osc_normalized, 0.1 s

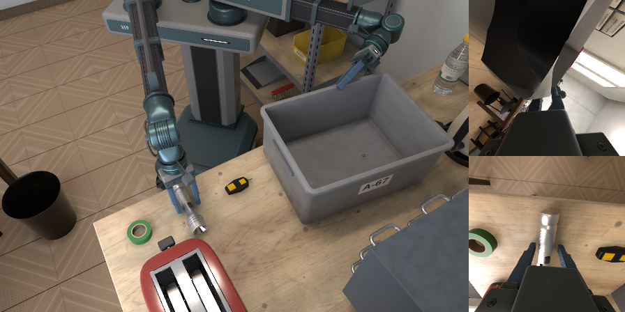R 773 271 20, 17 17 -97, -70 71 0, 46. L 381 601 176, 82 -47 -32, 51 38 77, 17. Camera 1204 554 869, -58 -19 -79, -28 96 -3

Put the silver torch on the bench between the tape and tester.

[0.000, 0.000, 0.000, 0.000, 0.000, 0.000, -0.14, 0.033, 0.061, -0.001, 0.000, 0.000, 0.000, 0.99]
